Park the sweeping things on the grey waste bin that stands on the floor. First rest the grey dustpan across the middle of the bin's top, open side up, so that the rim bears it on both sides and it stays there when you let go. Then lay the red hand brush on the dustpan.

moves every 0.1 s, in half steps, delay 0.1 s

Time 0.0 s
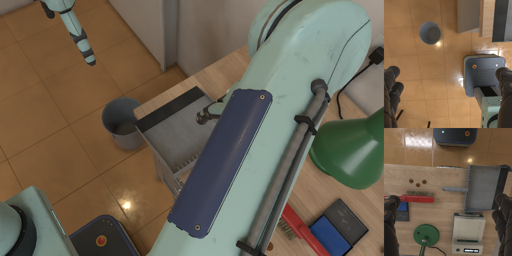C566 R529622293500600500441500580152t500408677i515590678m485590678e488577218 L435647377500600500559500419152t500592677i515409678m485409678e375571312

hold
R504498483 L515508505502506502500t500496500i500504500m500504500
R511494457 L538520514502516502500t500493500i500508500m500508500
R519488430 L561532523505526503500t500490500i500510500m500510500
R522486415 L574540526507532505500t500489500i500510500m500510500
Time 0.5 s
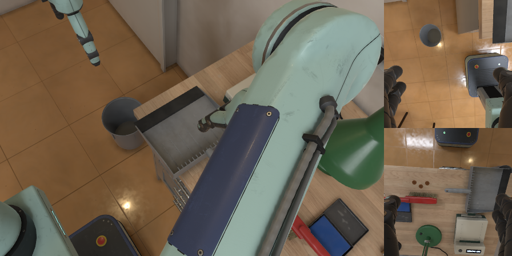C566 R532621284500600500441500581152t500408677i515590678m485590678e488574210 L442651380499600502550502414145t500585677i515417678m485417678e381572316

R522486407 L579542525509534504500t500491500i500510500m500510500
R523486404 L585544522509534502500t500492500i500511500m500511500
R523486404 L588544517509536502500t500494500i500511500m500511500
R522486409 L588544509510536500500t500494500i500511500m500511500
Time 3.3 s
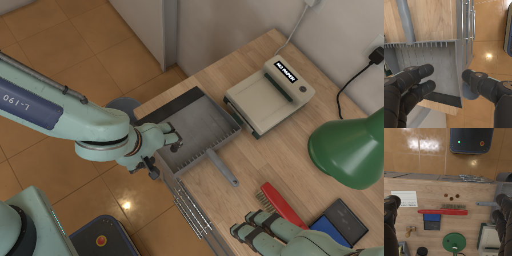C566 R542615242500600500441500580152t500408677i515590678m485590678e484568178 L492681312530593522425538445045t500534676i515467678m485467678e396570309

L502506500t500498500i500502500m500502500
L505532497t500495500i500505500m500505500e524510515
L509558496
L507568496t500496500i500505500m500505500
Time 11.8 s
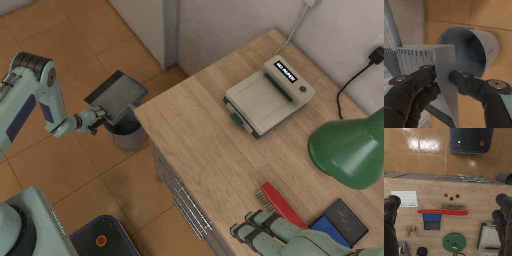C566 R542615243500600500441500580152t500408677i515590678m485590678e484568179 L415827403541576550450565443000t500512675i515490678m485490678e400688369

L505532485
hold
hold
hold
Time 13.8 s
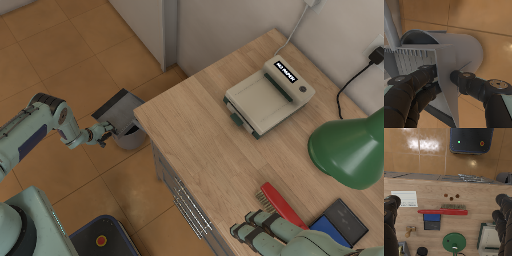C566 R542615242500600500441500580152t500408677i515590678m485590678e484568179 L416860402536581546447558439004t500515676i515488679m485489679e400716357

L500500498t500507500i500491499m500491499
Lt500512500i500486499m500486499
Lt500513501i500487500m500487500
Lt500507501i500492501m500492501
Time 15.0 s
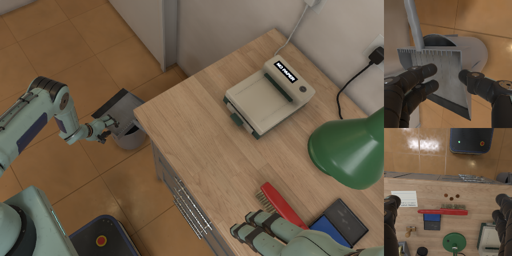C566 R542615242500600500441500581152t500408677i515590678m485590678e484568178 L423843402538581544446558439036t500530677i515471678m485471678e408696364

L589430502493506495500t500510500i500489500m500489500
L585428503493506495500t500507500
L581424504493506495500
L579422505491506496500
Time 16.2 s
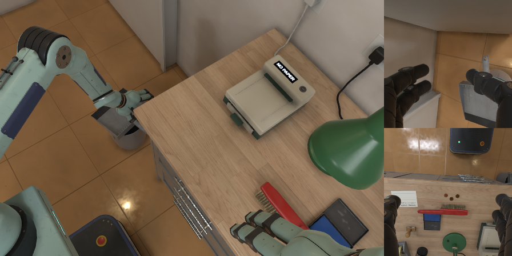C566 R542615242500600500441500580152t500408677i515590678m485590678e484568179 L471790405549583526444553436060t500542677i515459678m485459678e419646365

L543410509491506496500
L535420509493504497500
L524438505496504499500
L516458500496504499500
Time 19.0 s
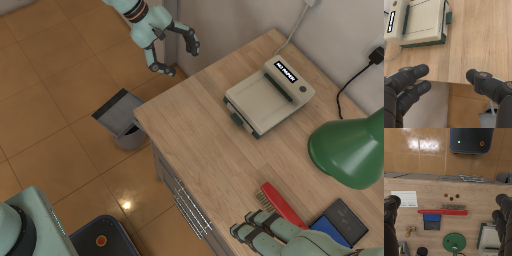C566 R542615242500600500441500580152t500408677i515590678m485590678e484568178 L506671375559580486434538436060t500542677i515459678m485459678e382606355

L553476408491504498500e535488492
L555484408491506498500
L557490407491506498500
L557494407491506498500
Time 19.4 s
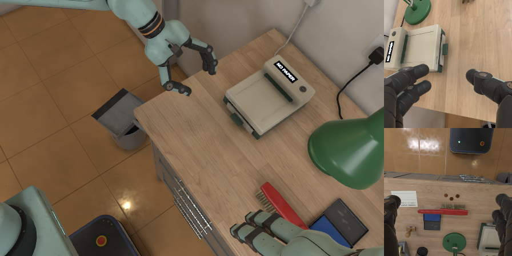C566 R542615242500600500441500580152t500408677i515590678m485590678e484568178 L517666355559578479432535436060t500542677i515459678m485459678e390604354

L559496409491506498500
L559500409492504500500e557508497
L562504410492504500500
L564508410491506498500
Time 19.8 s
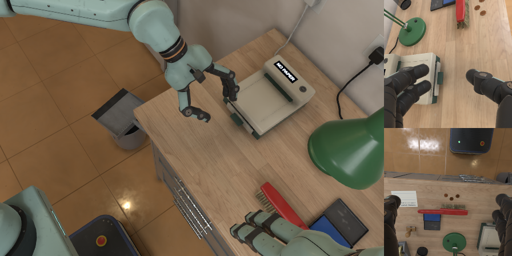C566 R542615242500600500441500580152t500408677i515590678m485590678e484568178 L530666335558576472429531436060t500542677i515459678m485459678e403605353

L564510410491506498500
L562512412491504498500
L564514412493504497500e569520486
L565514414493506497500
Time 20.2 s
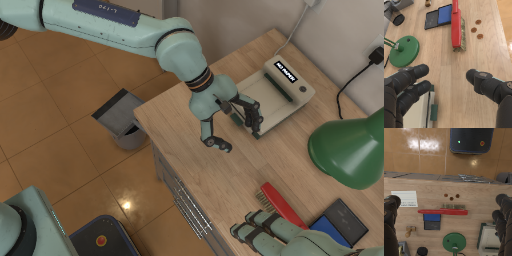C566 R542615242500600500441500581152t500408677i515590678m485590678e484568178 L543668316558574465427527437060t500542677i515459678m485459678e418608350

L565518414491506498500
L565518416491504498500
L565520416492504500500
L565520418494504499500
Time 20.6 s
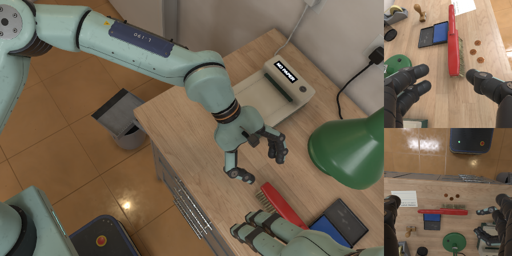C566 R542615242500600500441500580152t500408677i515590678m485590678e484568178 L557672297556571458424524439060t500542677i515459678m485459678e434614344

L560520423493504497500e569534470
L554518430493504497500e562536474
L548516442493504497500e553532474
L542514450496502499500e545526471
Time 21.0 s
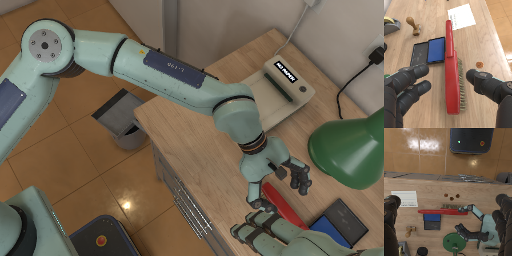C566 R542615243500600500441500580152t500408677i515590678m485590678e484568178 L570676281555569453422521441060t500542677i515459678m485459678e448621338

L527510467e529518481
Le511506493
L500498500500500498500
L498500500
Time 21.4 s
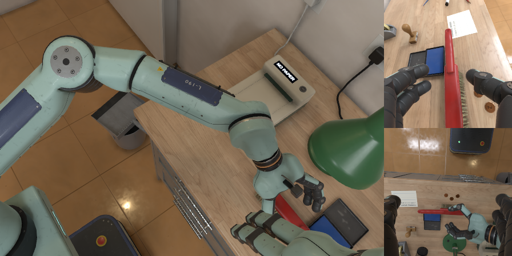C566 R542615242500600500441500580152t500408677i515590678m485590678e484568178 L575678275554569452422520441060t500542677i515459678m485459678e452623335

Lt500499500
L513512493t500496500i500504500m500504500
L525528484t500495500i500505500m500505500
L525544482500502500500t500495500
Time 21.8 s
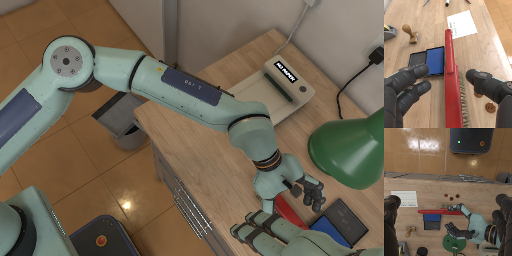C566 R541615242500600500441500580152t500408677i515590678m485590678e484568178 L576679274555568451422520441057t500540677i515461678m485461678e455625334

L512554491t500495500i500505500m500505500
L502554500t500495500i500505500m500505500
L498546502t500495500i500505500m500505500
L500528500t500495500i500505500m500505500
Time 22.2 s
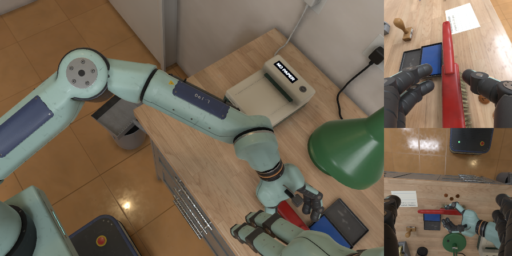C566 R542615243500600500441500580152t500408677i515590678m485590678e484568178 L579690272554568451421520442045t500534677i515467678m485467678e457631334

L500512500t500495500i500505500m500505500
Lt500495500i500505500m500505500
Lt500495500i500505500m500505500
Lt500495500i500505500m500505500
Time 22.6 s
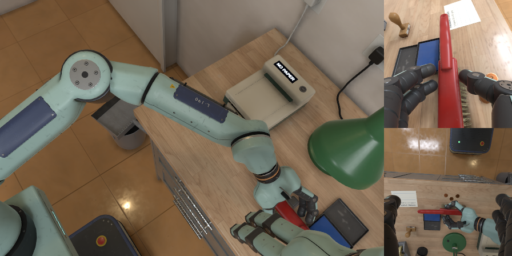C566 R542615242500600500441500580152t500408677i515590678m485590678e484568178 L579693272554568451421520442034t500528677i515472678m485472678e458632334

Lt500500499i500505500m500499500
Lt500501500i500505500
Li500505500m500500499
Li500505500
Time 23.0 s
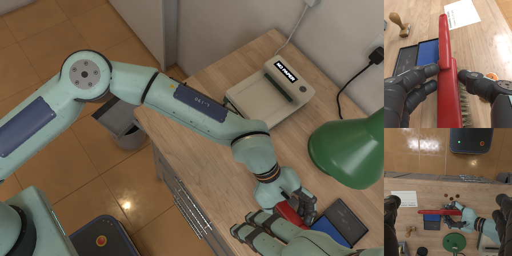C566 R542615242500600500441500580152t500408677i515590678m485590678e484568178 L579693272554568451421520442031t500528677i515478678m485472678e458632334

Lt500498500i500501500m500501500
L500486500t500488496i500507497m500508498
L500468500t500478492i500514495m500515496
L500454498t500474489i500518492m500519494
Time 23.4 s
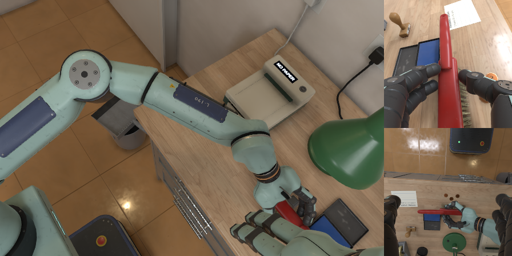C566 R542615242500600500441500580152t500408677i515590678m485590678e484568178 L579691272554568451421520442026t500526676i515482677m485473678e457630333

L500450498t500478491i500513495m500521493
L500462500t500479491i500506498m500526491
L500482500i500500501m500528490
Lt500479491i500498502m500529490
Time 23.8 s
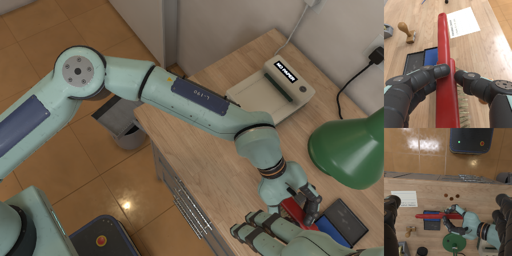C566 R542615242500600500441500580152t500408677i515590678m485590678e484568178 L579683272554568451421521442016t500521675i515495672m485471678e456627332

hold
hold
L488490519500496500500
L471480545500490500500
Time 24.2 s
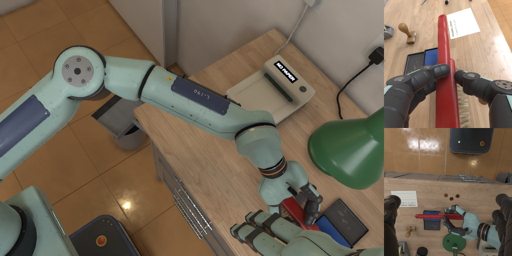C566 R542615242500600500441500580152t500408677i515590678m485590678e484568178 L579683272554568451422520441016t500521675i515494673m485471678e455626333

L457470571500486500500e440466542
L448468586500484500500
L445468590500482500500i500497502m500530489
L443468591500482502500
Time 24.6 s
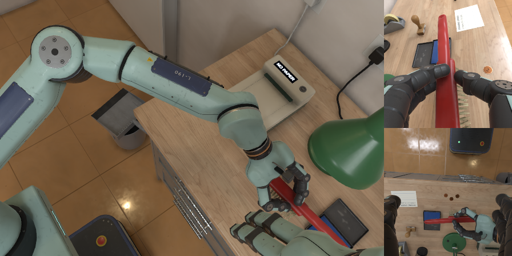C566 R542615243500600500441500580152t500408677i515590678m485590678e484568178 L570677288560568457429521433016t500521675i515494673m485471678e441617342

L441468593500482502500
L441470593500480502500e420466526
L441474593500480502500e421470522
L441476593500482502500
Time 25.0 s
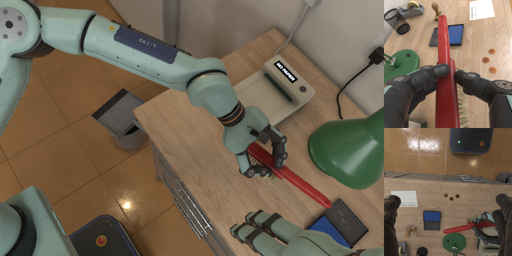C566 R542615242500600500441500581152t500408677i515590678m485590678e484568179 L557670308565568467439520423016t500521675i515494673m485471678e423609348

L441476593500482500500
L441480593500482500500i500496502m500530488
L439482594500482502500
L439484594500480502500
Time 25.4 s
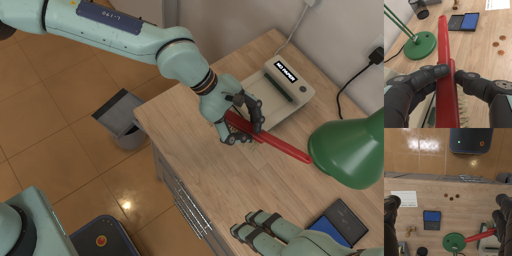C566 R542615242500600500441500580152t500408677i515590678m485590678e484568179 L545666329569568476450520416016t500521675i515494673m485471678e407603350

L439488592500480502500e433484505
L439492594500482502500
L437496594500482500500
L437500592500480500500
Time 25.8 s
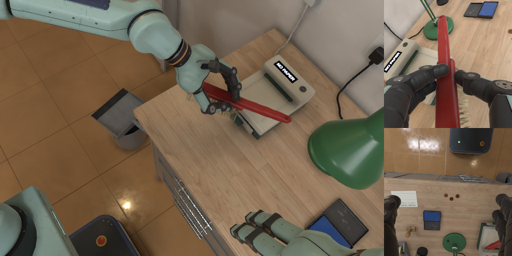C566 R542615243500600500441500580152t500408677i515590678m485590678e484568178 L532664349571569486463520409017t500521675i515493674m485471678e393600351

L434504591500480502500
L434508591500482502500
L436514590500482500500e451504503
L436520590500480500500t500480492i500497503m500531488e454506504
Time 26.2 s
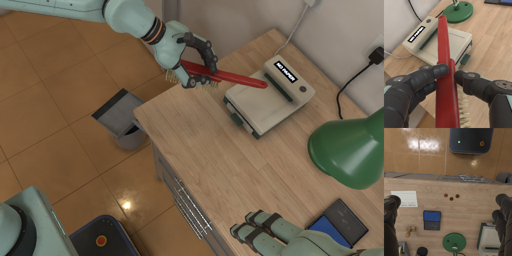C566 R542615242500600500441500581152t500408677i515590678m485590678e484568178 L518665369573569496476520405017t500521675i515493674m485471678e382599350

L434528587500480502500e457506501
L435532582502480502500
L434540581502480500500
L436546578500480500500
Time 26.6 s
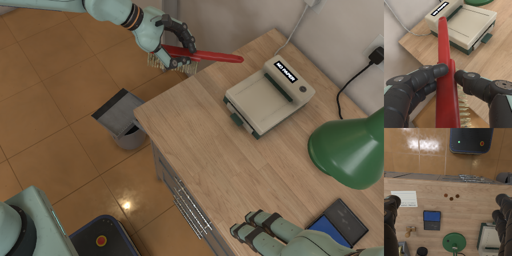C566 R542615242500600500441500580152t500408677i515590678m485590678e484568179 L504672388572569507490520403018t500521675i515492675m485471678e373601351

L435554574500480502500
L438560569500480502500
L439566565500480500500
L440574561500480500500
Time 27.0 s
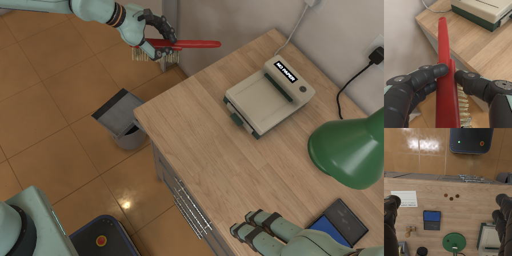C566 R542615242500600500441500580152t500408677i515590678m485590678e484568178 L490684404570569517504520402018t500521675i515492675m485471678e368604353

L443578554500482502500
L446582549500482502500
L447586545500480500500
L448590541500480500500
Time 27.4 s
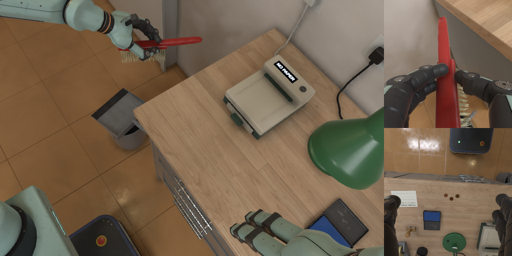C566 R542615242500600500441500580152t500408677i515590678m485590678e484568178 L478701415567569526517520404018t500521675i515492675m485471678e367610356

L449592538502480502500
L452594533502480502500
L455596529500480502500
L457600526500480502500e544528521
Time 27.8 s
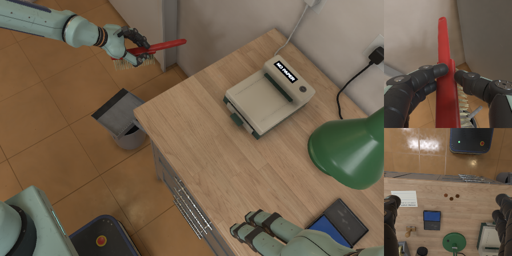C566 R542615242500600500441500580152t500408677i515590678m485590678e484568178 L468722424563569536531520407018t500521675i515491675m485471678e371616360

L458600524500480502500m500531487e550534523
L459602519500480502500
L459602519500478502500
L459604518500478502500
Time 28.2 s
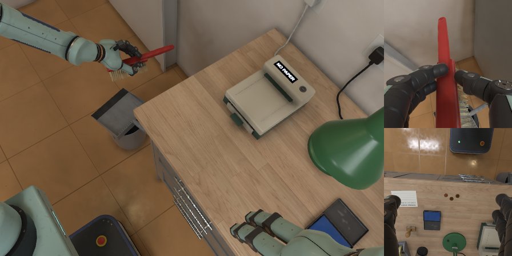C566 R542615242500600500441500580152t500408677i515590678m485590678e484568178 L459744429557570544544520412018t500522676i515492675m485471678e379626366

L462604515500480500500
L464604514500480500500
L464604512500480502500
L464604512500480502500
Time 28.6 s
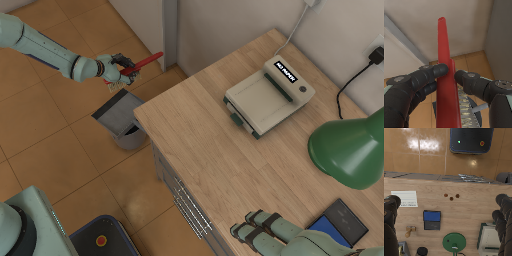C566 R542615243500600500441500580152t500408677i515590678m485590678e484568178 L450766433550570552556519420018t500522676i515491675m485472678e383642371

L465606510500480502500
L465606510500480502500
L467606509500480500500
L465606510500480500500e518596500
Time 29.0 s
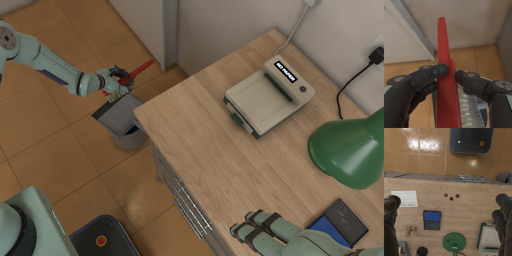C566 R542615243500600500441500580152t500408677i515590678m485590678e484568178 L443789435541570558567520428018t500522676i515491675m485472678e385662373

L465606508500480500500e521598495
L467604508500480502500e516602490
L467598508500480502500e511596485
L471588507500482500500
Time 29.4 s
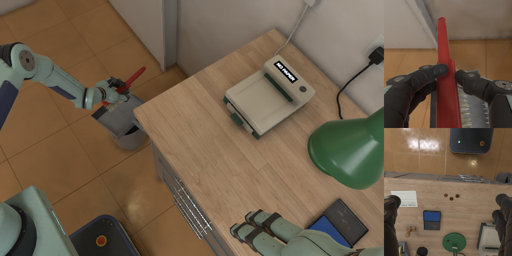C566 R542615243500600500441500580152t500408677i515590678m485590678e484568178 L435812437533570563576520438018t500522676i515491675m485472678e388683371

L475574506500484500500
L480564504500488502500
L486540503500492502500i500497502m500531487
L494516499500496500500
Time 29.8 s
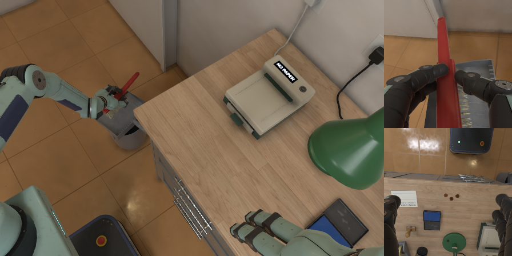C566 R542615243500600500441500580152t500408677i515590678m485590678e484568178 L430828439526570566582520446018t500522676i515491675m485472678e390697367

hold
hold
L500530500502500500500
L500562500504502499500
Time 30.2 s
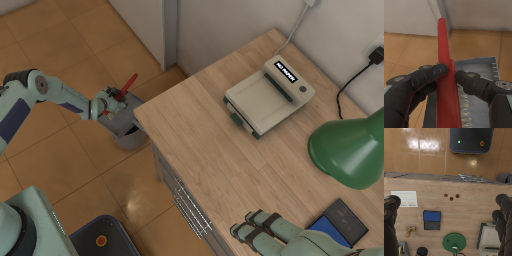C566 R542615242500600500441500580152t500408677i515590678m485590678e484568179 L429829439526570567583520447018t500522676i515491676m485472678e390700366

L499576494504504499500
L500564498503504497500
L500554498503502497500
L498546498
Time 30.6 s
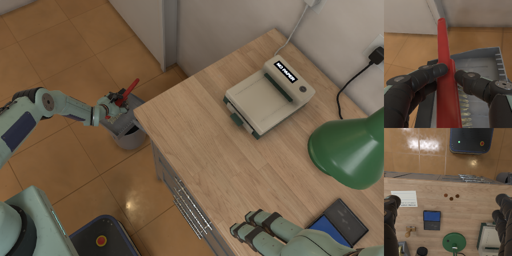C566 R542615243500600500441500580152t500408677i515590678m485590678e484568179 L429844439528568568582520446018t500522676i515491676m485472678e390719356

L500534498504502499500
L500524500t500484494i500499501m500523492
L500514500t500495498i500499500m500508498
L500506500t500501500m500500501
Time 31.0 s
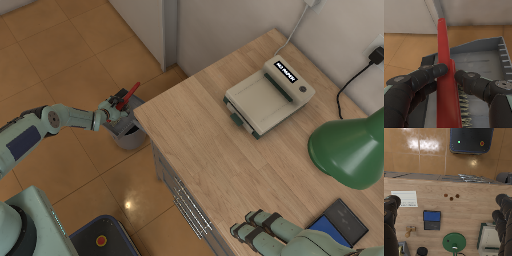C566 R542615243500600500441500580152t500408677i515590678m485590678e484568179 L429851439529566569581521445019t500522676i515491676m485472678e392728349

Lm500499500
Li500498500
Lt500500499i500498500m500500499
Lt500503499i500496500m500498499
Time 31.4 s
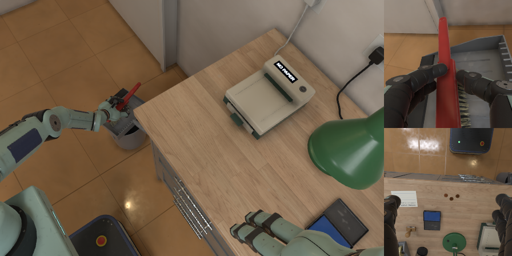C566 R542615242500600500441500580152t500408677i515590678m485590678e484568179 L429851439529566569581521445022t500524676i515490676m485469678e392728349

Lt500508500i500490501m500494500
Lt500513501i500483502m500489500
Lt500513501i500478502m500488500
Li500481501m500491500
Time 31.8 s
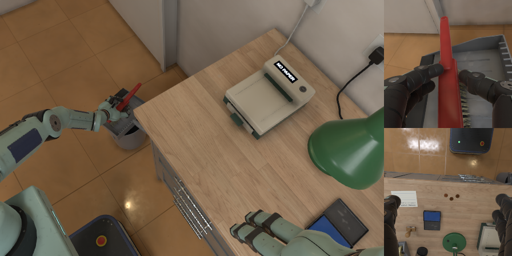C566 R542615242500600500441500580152t500408677i515590678m485590678e484568179 L429851439529566569581521445041t500534676i515478677m485462678e392728349

Lm500496500
Li500494500m500499500
L500490500t500503500i500495500m500498500
L500470500t500506500i500493500m500495500
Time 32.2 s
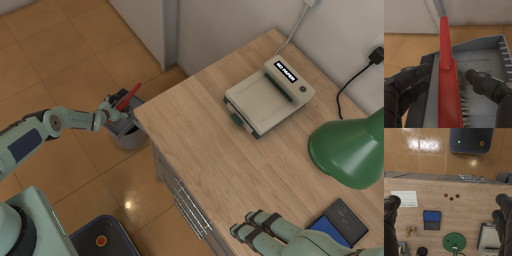C566 R542615242500600500441500580152t500408677i515590678m485590678e484568179 L429851439529566569581521445058t500540676i515462678m485456678e392727350

L500450500t500509500i500490500m500491500
L499438494t500511500i500488500m500489500
L496434491t500512500i500488500m500488500
L493428487t500509500i500491500m500492500e480410546
